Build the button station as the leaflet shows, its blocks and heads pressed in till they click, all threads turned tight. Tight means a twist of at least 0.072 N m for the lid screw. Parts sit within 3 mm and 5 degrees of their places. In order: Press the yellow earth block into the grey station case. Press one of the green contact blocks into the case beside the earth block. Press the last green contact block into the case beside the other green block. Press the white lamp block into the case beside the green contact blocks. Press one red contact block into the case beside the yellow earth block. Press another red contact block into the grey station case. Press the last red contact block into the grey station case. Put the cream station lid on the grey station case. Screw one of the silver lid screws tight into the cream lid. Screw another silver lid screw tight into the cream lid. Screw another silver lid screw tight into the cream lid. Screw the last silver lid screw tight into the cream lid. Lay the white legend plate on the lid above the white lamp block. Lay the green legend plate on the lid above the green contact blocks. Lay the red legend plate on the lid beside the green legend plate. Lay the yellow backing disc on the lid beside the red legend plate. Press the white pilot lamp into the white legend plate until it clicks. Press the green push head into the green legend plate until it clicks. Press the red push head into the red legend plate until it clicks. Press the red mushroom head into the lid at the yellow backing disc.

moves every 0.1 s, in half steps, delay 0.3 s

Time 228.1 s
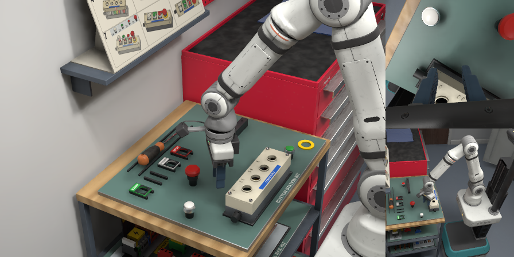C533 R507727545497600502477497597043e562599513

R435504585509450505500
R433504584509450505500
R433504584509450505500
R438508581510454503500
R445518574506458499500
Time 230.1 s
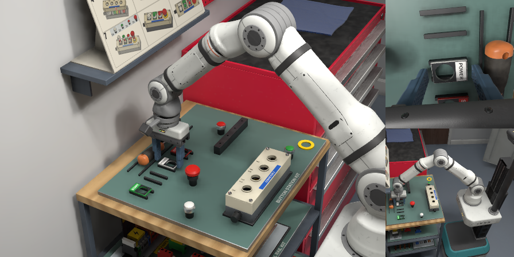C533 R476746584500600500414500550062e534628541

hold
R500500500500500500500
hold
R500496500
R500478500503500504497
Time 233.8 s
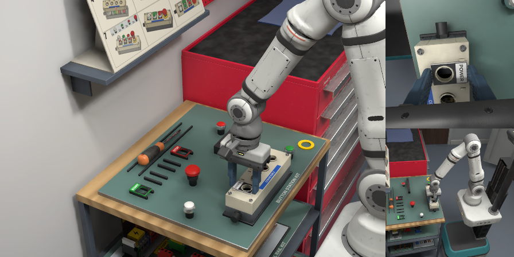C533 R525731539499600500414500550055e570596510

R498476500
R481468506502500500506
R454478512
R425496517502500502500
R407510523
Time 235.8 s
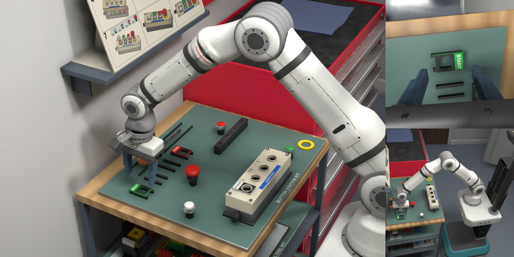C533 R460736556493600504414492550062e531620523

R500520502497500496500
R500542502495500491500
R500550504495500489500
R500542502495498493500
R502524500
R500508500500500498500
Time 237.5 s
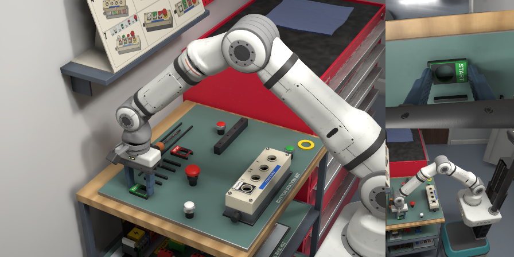C533 R460745556500600500413500550050e526628526

R555462495505500509500
R582466492
R596474490500500500500
R604478491499502496500
R604478491
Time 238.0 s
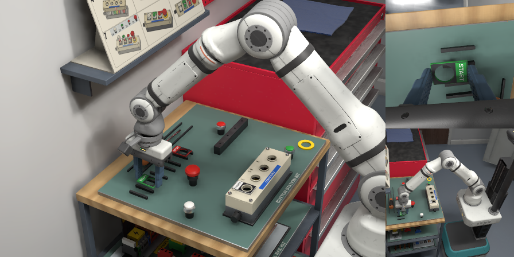C533 R470736555493600504414492550050e537616523

R604478491499500496500
R604478489497500496500
R604478489497500496500
R604478491499500494500
R606478491499500494500
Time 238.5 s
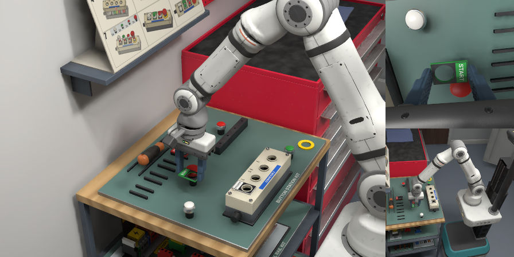C533 R498730553496600502414495550050e555603519

R604480491
R594486491499500496500
R578494491499500496500
R549508496
R522520499
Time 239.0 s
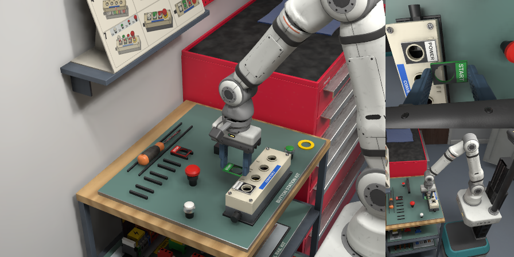C533 R525725550499600501414498550050e573595512

R506518501
hold
hold
hold
hold
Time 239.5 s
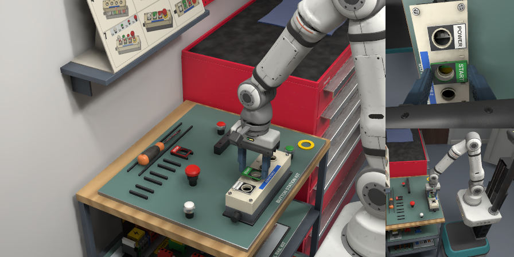C533 R532728549500600500414500550050e575595512

hold
R500506500498500500500
R498512500498502500500
R498512502
R500510502
R500508500
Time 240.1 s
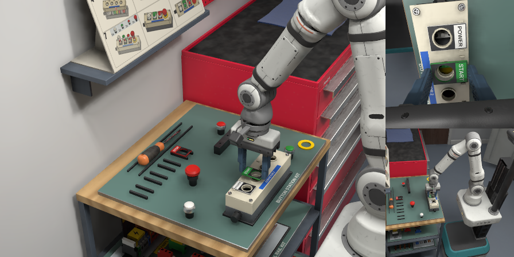C533 R532729549500600500414500550050e574596513

R500506500
hold
hold
R500502500500500500506
hold
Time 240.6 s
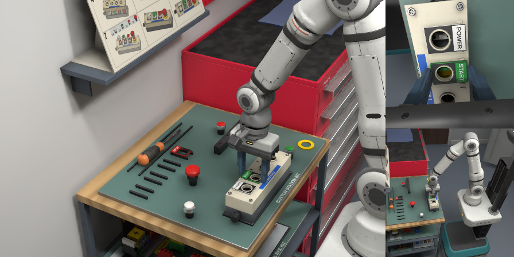C533 R531731550500600499414500551050e572596515

hold
hold
R502498500
R500482500
R495466505500500500506
R477472525
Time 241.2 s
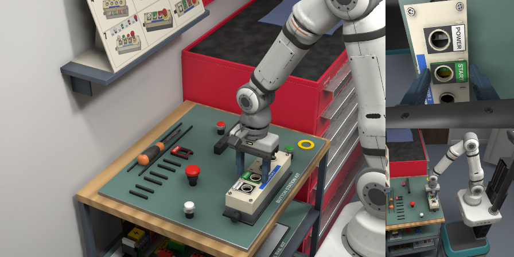C533 R531731550500600499414500551056e572596515

R456490547502500502500
R438506563
R431512572501498504500
R428516576503498504500
R428516576503500504500
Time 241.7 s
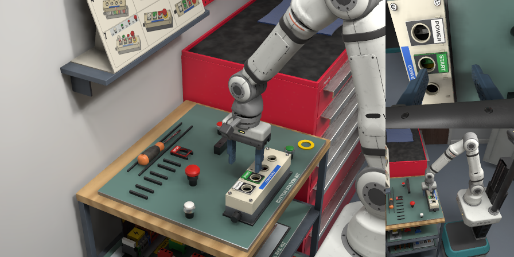C533 R523727558499600500414499551062e569598518

R426514576
R426516578503500504500
R428516576
R428514574503500504500
R431514572503500504500
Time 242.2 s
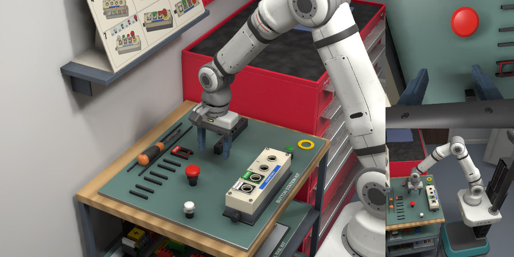C533 R503731579496600502414496551062e555608532

R435514569503500504500
R451512552
R468506532
R486502514502500502500
R496500503
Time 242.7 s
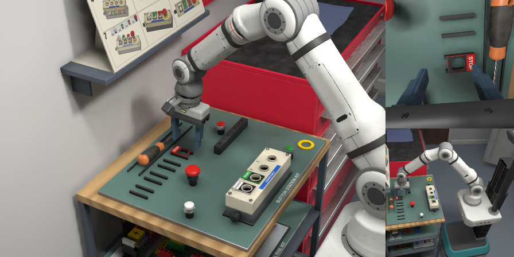C533 R486735597494600504414493551062e544621543

hold
hold
R500522500497498496500
R502542502495498491500
R500550504495500489500
R500540500495500491500
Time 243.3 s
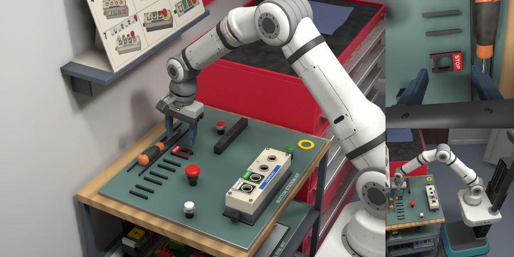C533 R484736598493600504414492550062e542623545

R500524498
hold
hold
R500498500500500500486
hold
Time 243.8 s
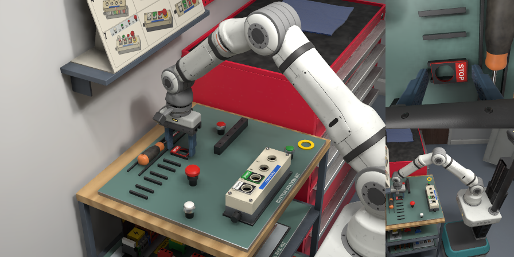C533 R484746599500600500413500550062e538630548

hold
hold
R502496500
R502484500500500500497
R506470497
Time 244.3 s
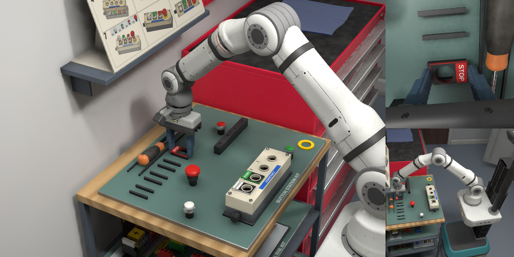C533 R484746599500600500413500550050e538630548

R525468481
R549472464
R571472448
R584470438
R589470434
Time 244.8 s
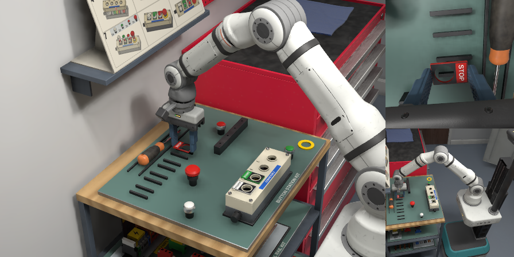C533 R489740595500600500413500550050e543623544

R591470435
R591472435
R589472434
R589470434
R589470434498502498500
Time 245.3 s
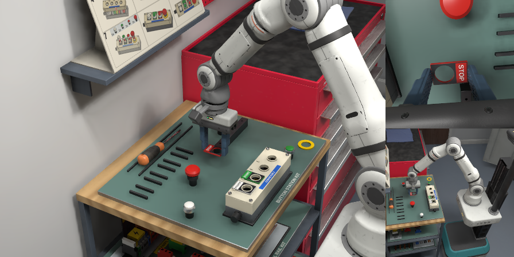C533 R513732578499600500413499550050e559606532

R582476440
R569486448
R544504467
R522518485
R509518495
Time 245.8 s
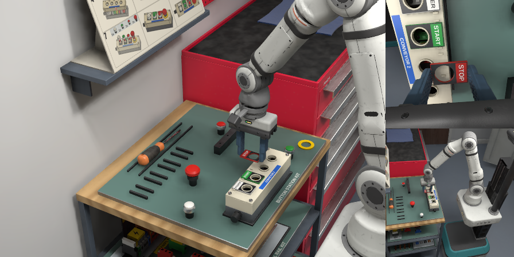C533 R535725562500600500414500551050e576596517

hold
R500500500
hold
hold
hold
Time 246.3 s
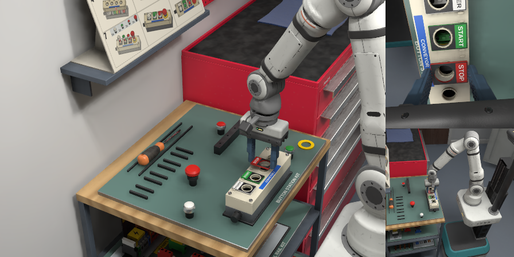C533 R538728559500600500414500551050e576596517

R498506500
R496512500502500500500
R498514502
R500510502
R502508500
R500506500
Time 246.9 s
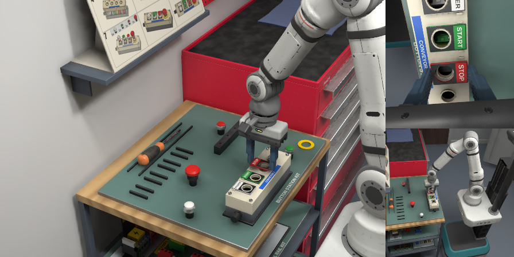C533 R537730560500600500414500551050e574596518

R500506500
hold
R500502500500500502500
hold
hold
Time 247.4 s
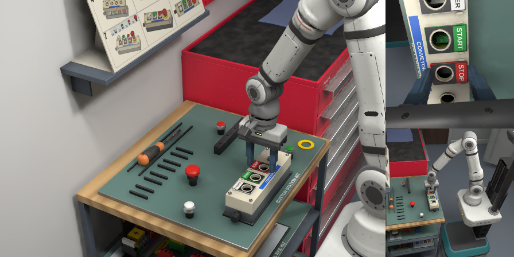C533 R537731560500600500414500551050e574597519

R500502500500500500506
hold
hold
hold
R502498498
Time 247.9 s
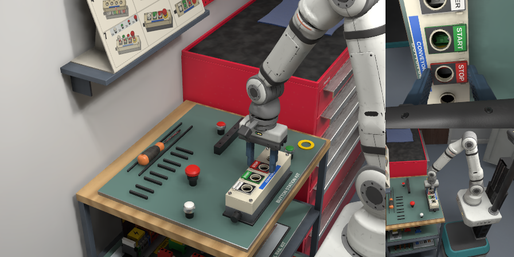C533 R537731560500600500414500551050e574597519

R504482500
R509466509502500500503
R528470534
R547488560500500500500
R560504582
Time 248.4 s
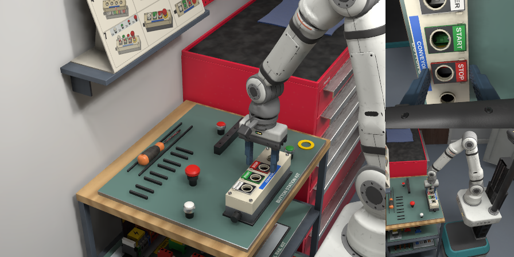C533 R537729560500600500414500551059e576596517

R568510587
R572512589
R571514591
R571514591500500498500
R572514589
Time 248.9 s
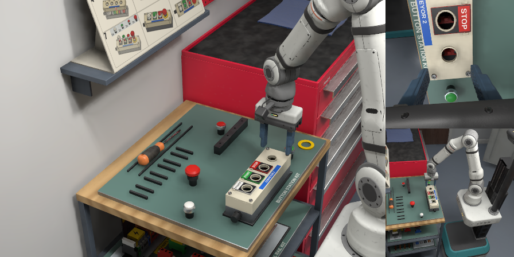C533 R551727578499600500414500551059e580598526

R568518585
R559526578
R540534551
R519536525
R505522509
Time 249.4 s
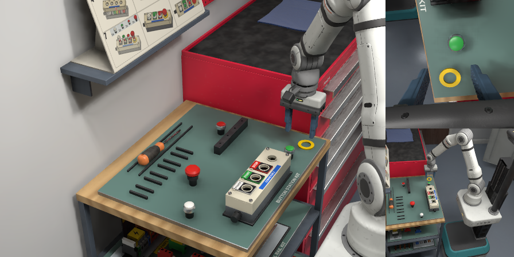C533 R570732601499600499414500551059e585604543

hold
R500500500
hold
R500504500
R498520500
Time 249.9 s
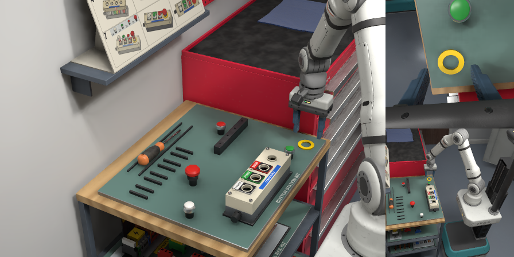C533 R573737607500600500414500551059e585607548

R498540500
R498546500500500498500
R498540502
R500522502
R500508500
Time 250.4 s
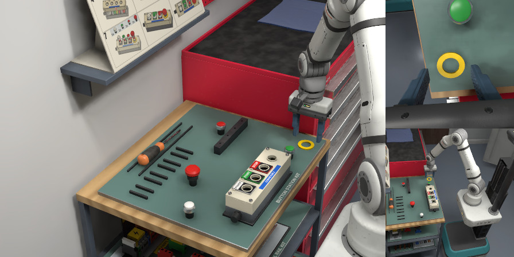C533 R573743607500600500414500551059e584611552

hold
R500500500500500500484
hold
hold
hold
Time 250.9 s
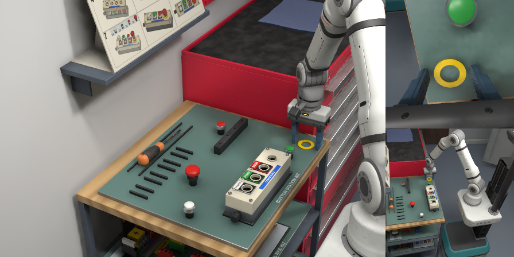C533 R573747607501600500414500551059e584612554

R500496500
R500482500
R497464496
R483452476
R467450454
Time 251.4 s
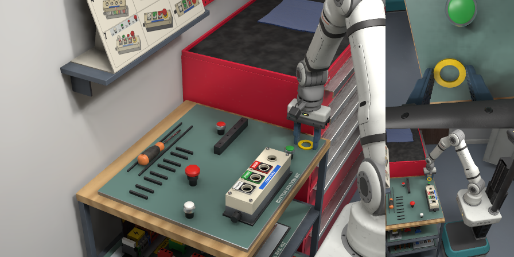C533 R573747607501600500414501551045e584611553

R452454434
R445458425
R441460422
R441458422
R441458420
